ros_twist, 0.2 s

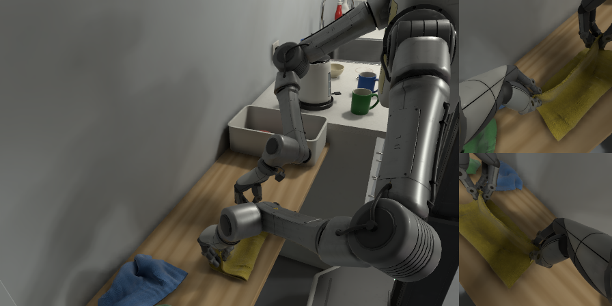R 448 214 51, -9 6 -99, 96 27 -7, 0, tips 18 49 132, 27 60 135, 6 58 135, -11 54 131. L 455 421 51, -9 -7 -99, -96 26 7, 0, tips 18 -48 133, 29 -57 135, 5 -57 136, -11 -51 131. Camera 139 1014 818, 35 -77 -54, -92 -38 -6

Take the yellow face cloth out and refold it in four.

right_twist: {linear: {x: 0.033, y: -0.002, z: -0.036}, angular: {x: 0.00, y: 0.00, z: 0.00}}
right_gripper: {position: 0.000}
right_thumb: {thumb_x: 0.000, thumb_y: 0.000, thumb_z: 0.000}
right_index: {index_x: 0.000, index_y: 0.000, index_z: 0.000}
right_middle: {middle_x: 0.000, middle_y: 0.000, middle_z: 0.000}
right_ring: {ring_x: 0.000, ring_y: 0.000, ring_z: 0.000}
left_twist: {linear: {x: 0.034, y: -0.003, z: -0.041}, angular: {x: 0.00, y: 0.00, z: 0.00}}
left_gripper: {position: 0.000}
left_thumb: {thumb_x: 0.000, thumb_y: 0.000, thumb_z: 0.000}
left_index: {index_x: 0.000, index_y: 0.000, index_z: 0.000}
left_middle: {middle_x: 0.000, middle_y: 0.000, middle_z: 0.000}
left_ring: {ring_x: 0.000, ring_y: 0.000, ring_z: 0.000}
